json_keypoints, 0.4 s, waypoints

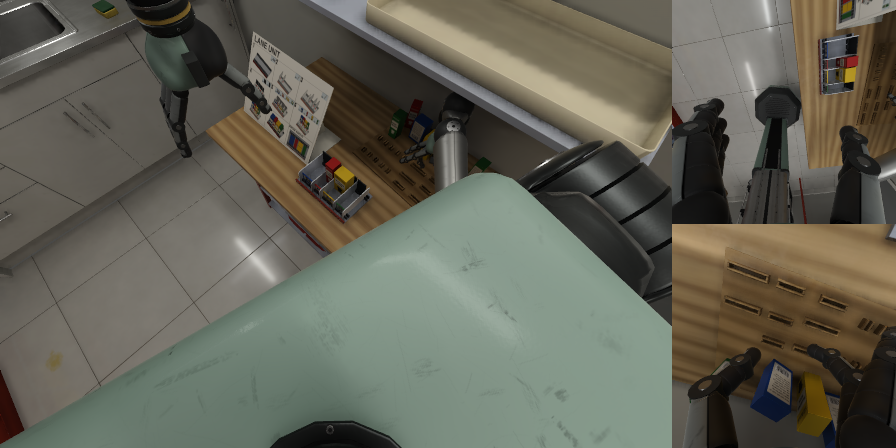R 377 -578 125, -9 -2 -100, 84 53 -9, 53, tips 0 -36 145, 23 103 129, 0 34 147, -23 101 130. L 484 -39 503, 0 0 -100, 0 -100 0, 126, tips 0 76 145, 23 -74 147, 0 -74 147, -23 -74 147. Base. Head -31 66. Camera 106 -33 819, 35 -21 -91, -52 -86 0
{"right": {"points": [388.2, -575.4, 244.9, 346.3, -597.7, 128.8, 407.5, -559.0, 122.1], "thumb": [0.0, -36.1, 144.6], "index": [23.0, 102.7, 129.1], "middle": [0.0, 34.3, 146.6], "ring": [-23.0, 101.0, 130.4]}, "left": {"points": [484.6, -39.6, 622.9, 484.4, -112.5, 502.8, 484.3, 33.6, 503.0], "thumb": [0.0, 75.7, 144.9], "index": [23.0, -74.0, 146.6], "middle": [0.0, -74.0, 146.6], "ring": [-23.0, -74.0, 146.6]}, "base": [0.0, 0.0, 0.000], "head": [-0.543, 1.151]}

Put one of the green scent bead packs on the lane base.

{"right": {"points": [366.2, -649.2, 251.7, 323.5, -693.1, 142.2, 354.5, -628.0, 128.6], "thumb": [0.0, -36.4, 144.7], "index": [23.0, 102.7, 129.2], "middle": [0.0, 34.7, 146.7], "ring": [-23.0, 101.2, 130.2]}, "left": {"points": [484.3, -38.8, 622.7, 484.2, -111.8, 502.7, 484.2, 34.3, 502.7]}, "base": [0.0, -0.1, 0.000]}
